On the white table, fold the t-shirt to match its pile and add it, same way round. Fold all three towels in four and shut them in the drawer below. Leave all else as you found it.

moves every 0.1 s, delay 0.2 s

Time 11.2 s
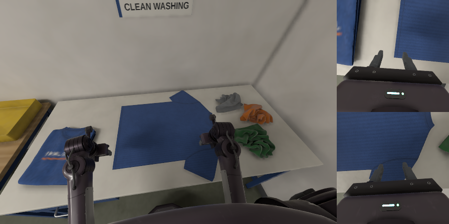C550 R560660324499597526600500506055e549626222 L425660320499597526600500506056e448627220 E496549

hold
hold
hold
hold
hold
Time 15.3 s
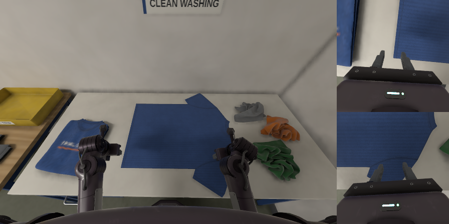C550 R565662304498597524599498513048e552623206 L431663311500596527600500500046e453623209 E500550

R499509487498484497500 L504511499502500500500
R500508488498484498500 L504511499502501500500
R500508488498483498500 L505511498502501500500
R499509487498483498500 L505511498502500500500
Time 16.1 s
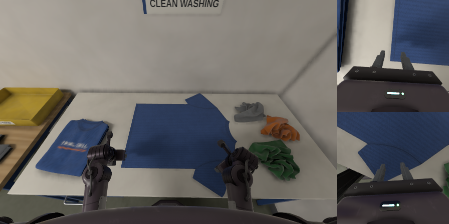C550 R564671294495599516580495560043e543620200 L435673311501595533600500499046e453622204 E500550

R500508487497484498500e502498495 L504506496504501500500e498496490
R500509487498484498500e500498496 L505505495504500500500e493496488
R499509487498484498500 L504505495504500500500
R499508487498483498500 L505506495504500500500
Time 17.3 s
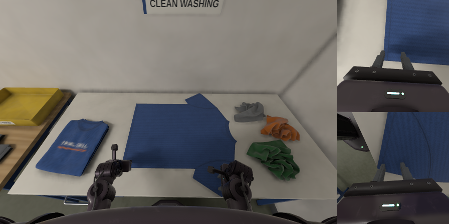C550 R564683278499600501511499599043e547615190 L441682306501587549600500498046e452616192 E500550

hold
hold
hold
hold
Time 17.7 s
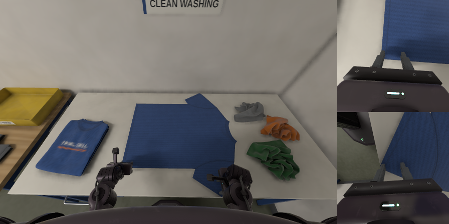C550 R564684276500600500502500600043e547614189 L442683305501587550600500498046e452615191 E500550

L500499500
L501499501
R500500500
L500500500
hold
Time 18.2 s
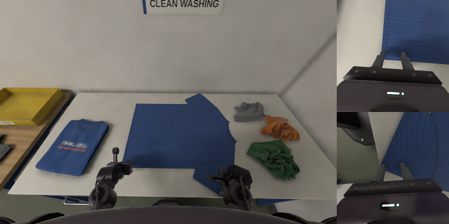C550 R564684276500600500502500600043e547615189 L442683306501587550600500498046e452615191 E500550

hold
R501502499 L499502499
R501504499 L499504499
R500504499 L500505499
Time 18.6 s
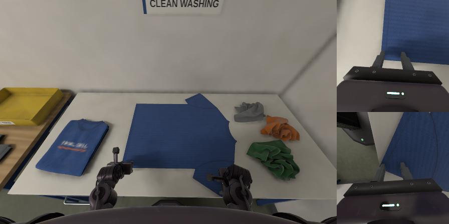C550 R564685276500600500502500600043e547615189 L442684306501587550600500498046e452615191 E500550

R500504499 L500505499
R500505499 L500505498
R500505499 L499504498
R500504499 L499505498
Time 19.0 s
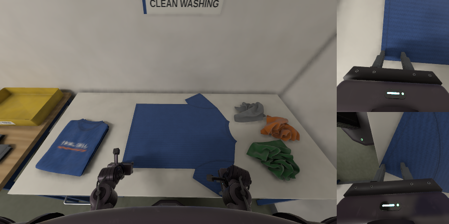C550 R564687276500600500502500600043e546615190 L442686306501587550600500498046e452615191 E500550

R500505498499500500500 L500505499
hold
hold
R500504500500500500493 L501504499499500500492
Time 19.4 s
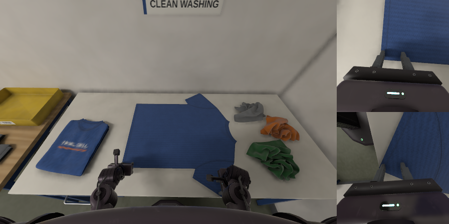C550 R564688276500600500502500600043e546615191 L442687306501586551600500498045e452615192 E500550

R500504501500500500490 L502503499499500500490
R501503502 L503503499
R501503503 L504503499
hold
hold
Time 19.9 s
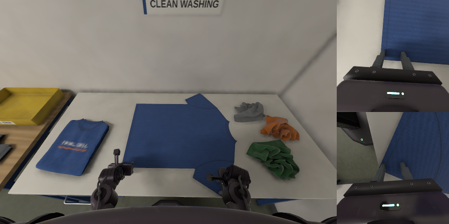C550 R565688277500600500502500600033e546616192 L443687306501586551600500498036e452615192 E500550

hold
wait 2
R500503501500500500490 L502503499499500500490
R500502502500500500490 L504502499499500500490
R500502503500500500490 L505502499499500499490
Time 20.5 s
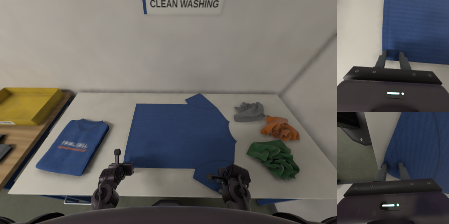C550 R565688277500600500502500600033e546616192 L443687306501586551600500498035e452615192 E500550

R500502503 L505502499
R500502503500500500490 L505502499
R500502503500500500490 L505502499
R500502504500500500490 L506502498
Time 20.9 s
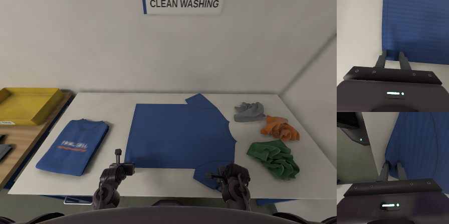C550 R565687279500600500502500600019e547616192 L445687306501586550600500498036e453615192 E500550

R500501504500500500493 L505501498500500500490
R500501503 L504501499500500500490
L502501499499500500491
L501501499499500500492
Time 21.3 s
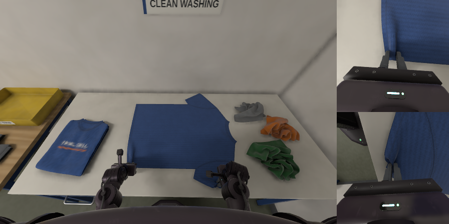C550 R565687280500600500502500600004e547617194 L446686305501586551600500498016e453615191 E500550

L500501499500500500495
hold
hold
hold
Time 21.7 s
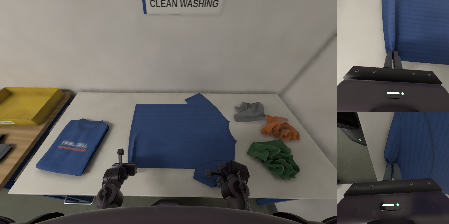C550 R565687281500600500502500600004e547617194 L447687305501586550600500498004e453615191 E500550

R500494504 L500498501498500500500
R500487509 L500494503496500500490
R500483512 L500491505496500500500
R500482512 L500490505496500500500
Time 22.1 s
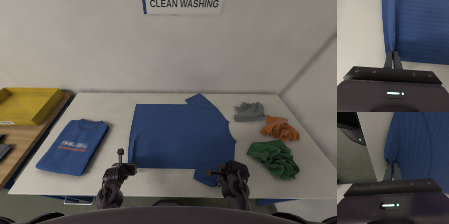C550 R565685283500600500502500600004e549618195 L447685306501588548600500498004e452616192 E500550

R500482511 L500490505496500500500
R500484509 L500491504497500500500
R500490506 L500494502
L499498500499500500500
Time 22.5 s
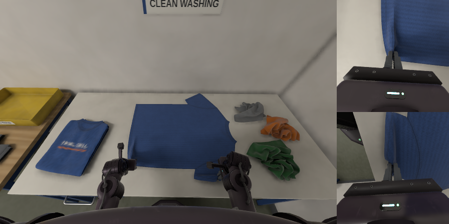C550 R565677287500600500502500600004e554620198 L447681308501590543600500498004e451618196 E500550

hold
hold
hold
L500500499
L500500498
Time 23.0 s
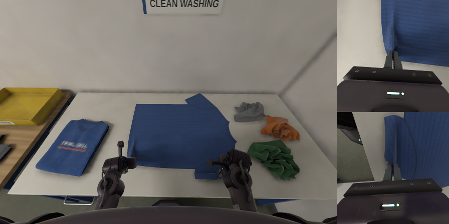C550 R565677288500600500502500600004e554621199 L447681308501591542600500498004e450618196 E500550

hold
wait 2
Le491501499
Le475501499
R499499499 L500500499e465501500
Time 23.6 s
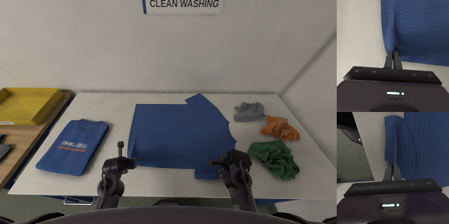C550 R565677288500600500502500600004e554621199 L447681308501591542600500498004e449618196 E500550

Le463500502
Le464499504
Le464498506
Le464496508
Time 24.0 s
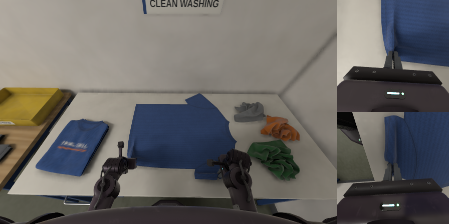C550 R565676288500600500502500600004e554621199 L447681308501591542600500498004e432618197 E500550

Le465495510
Le466494511
Le467493513
Le468491516
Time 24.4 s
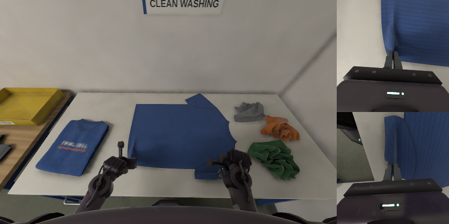C550 R565676288500600500502500600004e554621199 L447681308501591542600500498004e416616201 E500550

Le469490517
Le470490519
Le471489521
L501499499e473487522
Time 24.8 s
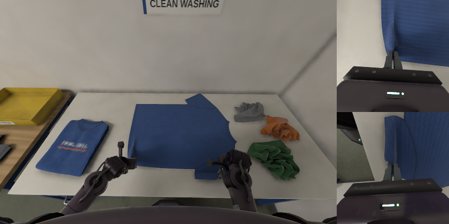C550 R565677288500600500502500600004e554621199 L447681308501591542600500498004e402612209 E500550

Le475486523
Le477486524
Le479485524
Le482485525
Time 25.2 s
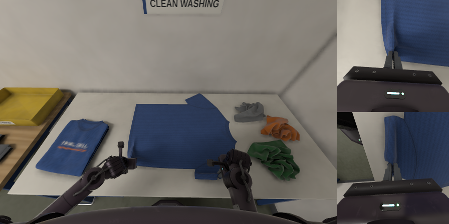C550 R565676288500600500502500600004e554621199 L447681308501591542600500498004e391605220 E500550

Le484485525
Le486485524
Le488485523
Le490486522
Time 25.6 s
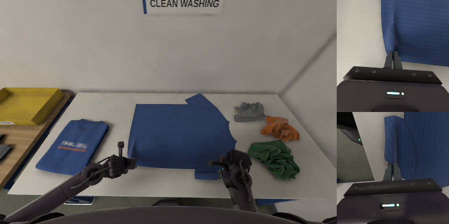C550 R565676288500600500502500600004e554620199 L447681308501591542600500498004e384598231 E500550

Le492486522
Le493486521
Le494487520
R501495504 L501498501499501500500e497491518
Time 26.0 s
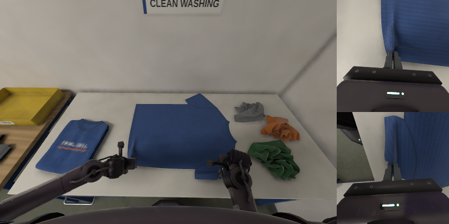C550 R565676288500600500502500600004e554620199 L447681308501591542600500498004e380592240 E500550

R501484515502500500500 L501492507496501500500e502499515
R501475525503500500500 L501487513493500500500
R501473529504500500500 L501485515492500500500
R501473529504500500500 L501485515492500500500
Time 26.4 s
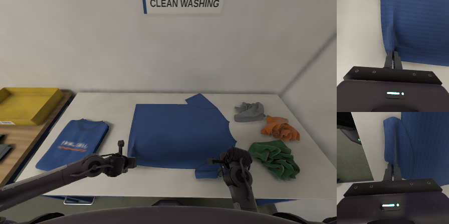C550 R565672293500600502502498600004e557623204 L447679311501592539600500498004e380591247 E500550

R500472528504499500500 L501484514492500501500
R501473527504499500500e509506530 L501485514492500501500e515506526
R501479527504500500500 L501489515492500500500
R501484528504501500500 L500493515492500500500
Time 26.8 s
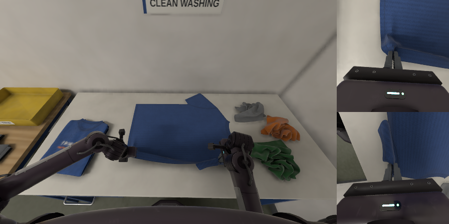C550 R565660305500600508502492600004e561626215 L448672317501596528600500498004e386594256 E500550

R501486528504500500500 L501494514492500501500e514498527
R500485528504500500500 L501493515493500501500e512492529
R500485528504500500500 L500492515493500500500e512490528
R501490528503500500500 L500495514492500500500e513490527
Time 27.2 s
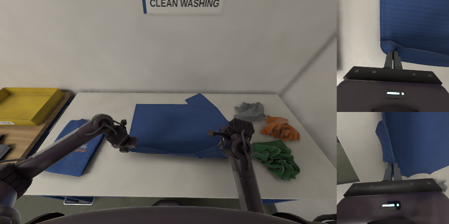C550 R565653318501599513502487599004e562627227 L448669324500599516600500498004e392594267 E500550

R501501529 L501500515491500500500e516489529
R501511529 L501504515491500500500e518487530
R501514530499500500500 L501505515490501500500e520485530
R500513530 L500505515490501500500e523485529
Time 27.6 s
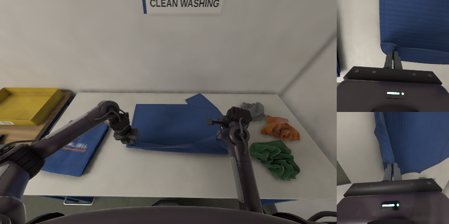C550 R566651331501599516502484599004e561627239 L448669331501600503600499498004e398588279 E500550

R500513530499500500500 L500504515491500501500e527485528
R500511524 L500503512493500501500e525486524
R500505512 L500501506496500500500
hold
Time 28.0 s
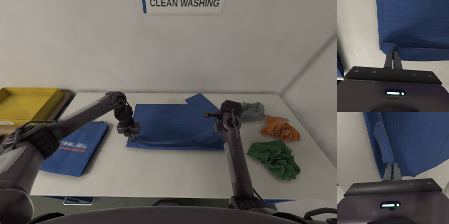C550 R566657344501599514502486599004e559624250 L448671337500599488600500498004e408582289 E500550

hold
hold
hold
R501500500
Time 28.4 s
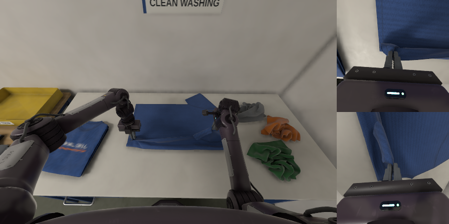C550 R566658346501599514502486599004e559624251 L448671338500599486600500498004e409581290 E500550

R501500500 L501499500
R501500499
hold
hold
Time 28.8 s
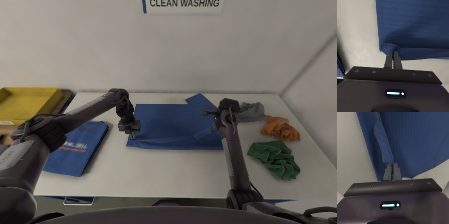C550 R566658346501599514502486599004e559624250 L448671338500599486600500498004e409581290 E500550

hold
hold
hold
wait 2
R500507507498500500500 L501502502
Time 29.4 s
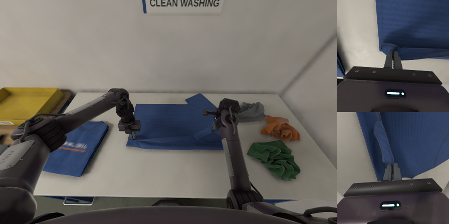C550 R566658346501599514502486599004e559624250 L448671338500599486600500498004e409581290 E500550

R500515515497500500500 L500506506499500500500
R500518519497500500500 L500508508e517496512
R501518518498500500500 L501508508499500500500e518495512
R501517517498500500500 L500507508499500500500
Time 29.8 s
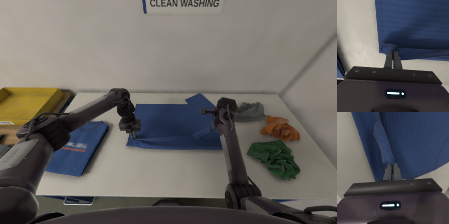C550 R566664352501599510502490599004e558622257 L448674341500599484600500498004e413581293 E500550

R500517516497500500500 L500507506499500500500
R500518515497500500500 L500508506499500500500
R500519514498500500500 L500509505
R500519514498500500500 L500510504499500500500
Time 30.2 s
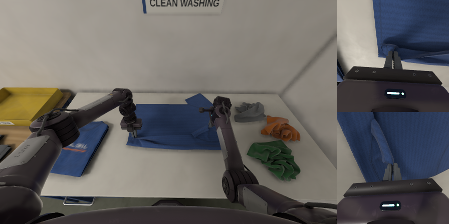C550 R566673360500600505502495600004e557617266 L448678345500598482600500498004e420581295 E500550

R501519513498500500500 L500510504498501501500
R501519513498500500500 L501511504
R500518512498500500500 L501508503499500500500
R500510506 L500504500
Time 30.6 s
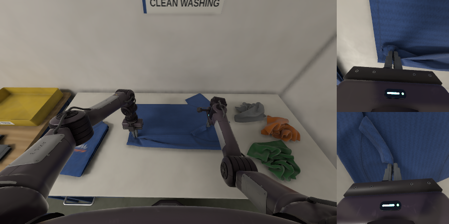C550 R566682366500600501502499600004e557610276 L448683347499598480600500498004e431582297 E500550

R500501500500500500500
R500498498
hold
hold
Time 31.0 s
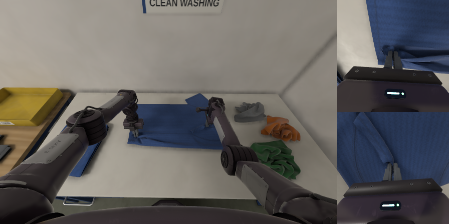C550 R566685368500600500502500600004e557607280 L448684349500598479600500498004e438583298 E500550

hold
hold
R500498497
L499498496
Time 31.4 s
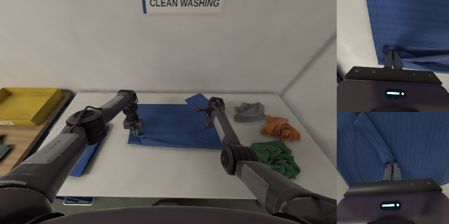C550 R566685368500600500502500600004e557607280 L448684349500598479600500498004e438583298 E500550

R499498497
hold
hold
hold
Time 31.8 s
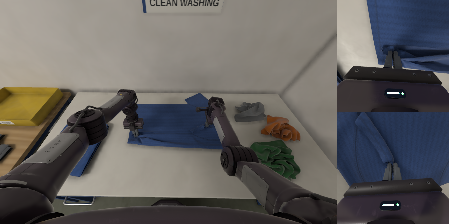C550 R566684368500600500502500600004e557607280 L448684349500598479600500498004e439582298 E500550

R500499498 L500500491502500500500
L500499488503500500500
R499499498 L498498488504500500500
R499500499500500500531 L499499489503500500531
R501500501 L498499492502500499500
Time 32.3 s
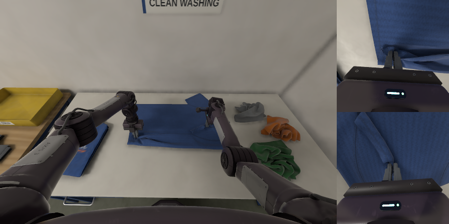C550 R566685368500600500502500600004e557607280 L448684346500598482600500498004e424584295 E500550

R501498503 L497499496
R501498503 L496498498501500500500
R500498503 L496498499
R500498503 L495498498
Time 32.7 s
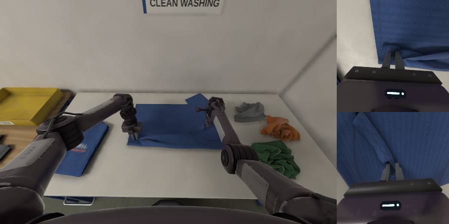C550 R566685369500600500502500600027e557605282 L447684344500599485600500498026e419584293 E500550

R500497503 L495497498501500500500
R500491503503500500500 L496493499503500500500
R500486502505500500500 L498489499505500500500
R500485501506500500500 L498486499506500500500
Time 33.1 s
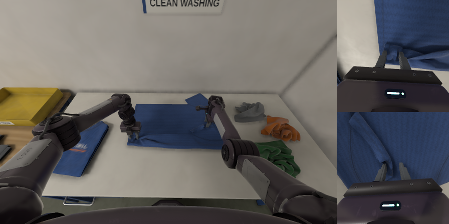C550 R566684371500600500502500600035e557603283 L445683344500599487600500498035e415584292 E500550

R500484502506500500500 L498485499506500500500
R500483501506500500500 L499483500507500500500
R500481500506500500500 L500481501509500500500
R500480498505500500500 L500480500510500500500
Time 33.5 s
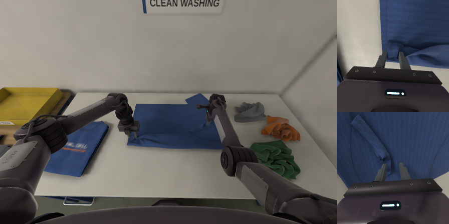C550 R566676373500599510502490599035e557609278 L444677345500600497600500498035e406582288 E500550

R500479498505500500500 L500480500510500499500
R500480498506500500500 L500479500510500499500
R500480499506500500500 L501479500511500500500
R500480499505500500500 L501480500510500500500
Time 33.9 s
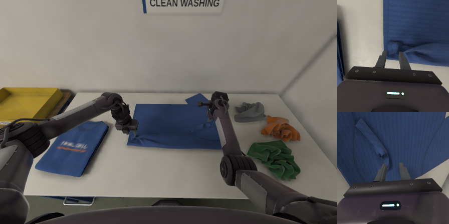C550 R566669373501598518502482598035e556613272 L444669345501599511600500498035e396579283 E500550

R501482499505500500500 L501481500509500500500e488492492
R501488499 L500488500506500500500
R500496499501500500500
hold
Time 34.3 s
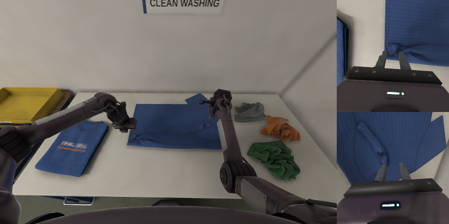C550 R566661373501597526502474597035e556616269 L444660346501597526600500498035e391576279 E500550

hold
R501499499
hold
L500498498
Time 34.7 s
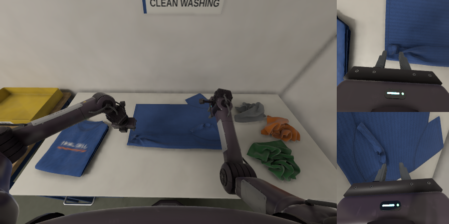C550 R566661373501597526502474597035e556616269 L444661346501597526600500498035e391576278 E500550

L500498498
R501499499
hold
hold
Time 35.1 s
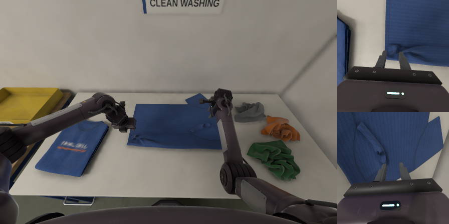C550 R567661373501597526502474597035e556616269 L444660346501597526600500498035e390576278 E500550

hold
B502500500
B507500500
B515500500
B524500499
B531499499
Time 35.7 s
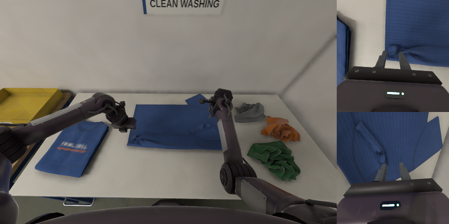C550 R567660374501597526502474597035e556616271 L444660347501597526600500498035e391576280 E500550

B536499499
R501500499 B541499499
B543500499
B544500499
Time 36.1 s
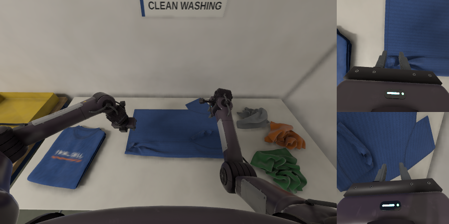C550 R567661374501597526502474597035e556615270 L444660346501597526600500498035e391576279 E500550

B544499499
B542499499
B539499499
B534500499
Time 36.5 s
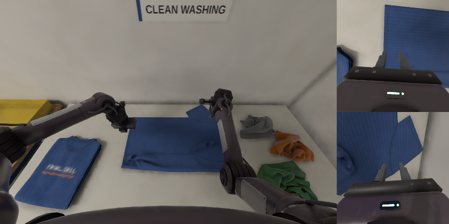C550 R567661373501597526502474597035e556615269 L444660346501597526600500498035e391576278 E500550

B528500499
B521500500
B513499500
hold
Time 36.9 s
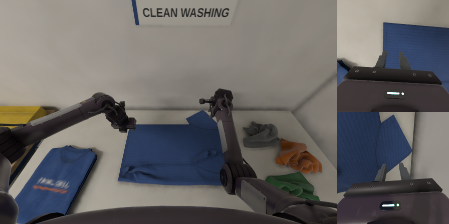C550 R567661373501597526502474597035e556616268 L444660345501597526600500498035e390576277 E500550

hold
hold
hold
hold
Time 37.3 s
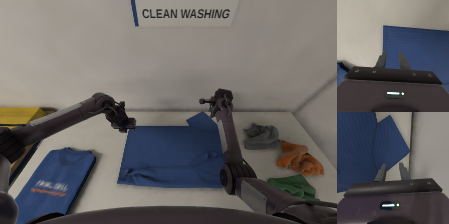C550 R566660373501597526502474597035e556616269 L444660346501597526600500498035e390576278 E500550

hold
hold
hold
hold
